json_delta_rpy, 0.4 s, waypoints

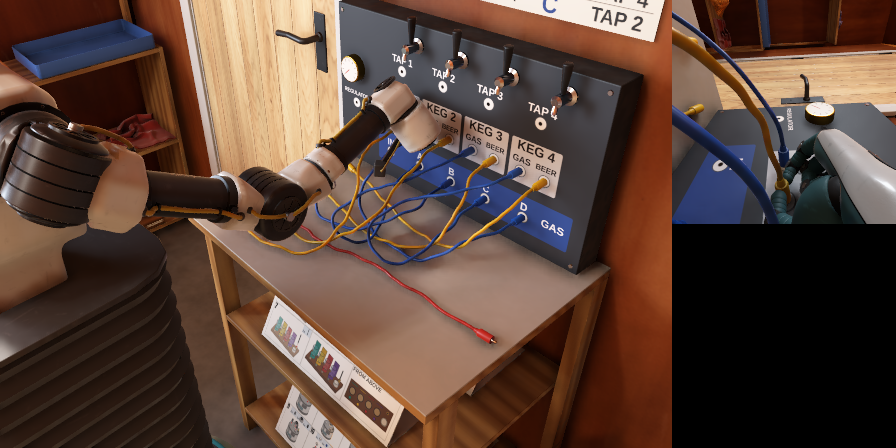R 765 -87 156, 78 21 -59, -1 95 32, 3, tips 21 33 107, 19 57 108, 7 45 63, -10 43 56, -22 42 51. Base. Camera -162 -850 754, 56 59 -58, 71 -70 -4

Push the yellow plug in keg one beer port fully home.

{"arm": {"position": {"x": 9.9, "y": -1.4, "z": 4.0}, "rotation": {"roll": -8.3, "pitch": 0.1, "yaw": 2.0}, "grip": 0.00, "thumb": {"thumb_x": 0.0, "thumb_y": 23.0, "thumb_z": -16.0}, "index": {"index_x": 6.0, "index_y": -25.0, "index_z": -19.0}, "middle": {"middle_x": 0.0, "middle_y": -0.9, "middle_z": 0.8}, "ring": {"ring_x": -0.1, "ring_y": 0.3, "ring_z": -0.2}, "little": {"little_x": 0.4, "little_y": 0.0, "little_z": 0.0}}}
